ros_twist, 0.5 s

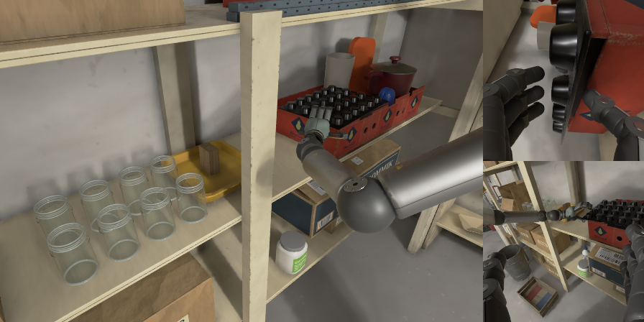R 485 -58 1351, -1 99 -17, 99 -1 -13, 126, tips 0 -75 145, 23 74 147, 0 74 147, -23 74 147. L 613 527 1133, 96 -27 2, 1 0 -100, 42, tips 0 30 145, 23 -29 147, 0 -29 147, -23 -29 146. Camera -403 717 1568, 85 8 -52, 8 -100 -1

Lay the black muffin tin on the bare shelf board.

right_twist: {linear: {x: 0.000, y: 0.000, z: 0.000}, angular: {x: 0.00, y: 0.00, z: 0.00}}
right_gripper: {position: 0.126}
right_thumb: {thumb_x: 0.000, thumb_y: 0.000, thumb_z: 0.000}
right_index: {index_x: 0.000, index_y: 0.000, index_z: 0.000}
right_middle: {middle_x: 0.000, middle_y: 0.000, middle_z: 0.000}
right_ring: {ring_x: 0.000, ring_y: 0.000, ring_z: 0.000}
left_twist: {linear: {x: 0.007, y: -0.003, z: 0.000}, angular: {x: 0.00, y: 0.00, z: 0.00}}
left_gripper: {position: 0.040}
left_thumb: {thumb_x: 0.000, thumb_y: -0.004, thumb_z: 0.000}
left_index: {index_x: 0.000, index_y: 0.004, index_z: 0.000}
left_middle: {middle_x: 0.000, middle_y: 0.004, middle_z: 0.000}
left_ring: {ring_x: 0.000, ring_y: 0.002, ring_z: 0.000}
